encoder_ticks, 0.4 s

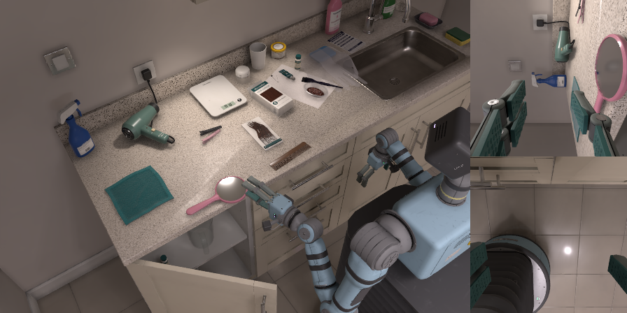R joints 19 5 92 5 -108 0, 406 -240 727, 5 0 -100, 0 -100 0, 120. L joints -7 15 139 -22 -48 -59, 451 306 1012, 97 26 0, 0 0 -100, 51. Torso joints 295. Camera -249 720 2111, 58 -31 -75, -53 -84 -7
2266,2106,3096,2107,814,2050,120,1966,2221,3628,1794,1502,1378,51,295

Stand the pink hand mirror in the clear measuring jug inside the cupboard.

2268,2106,3103,2107,804,2050,120,1974,2223,3634,1800,1489,1372,51,252
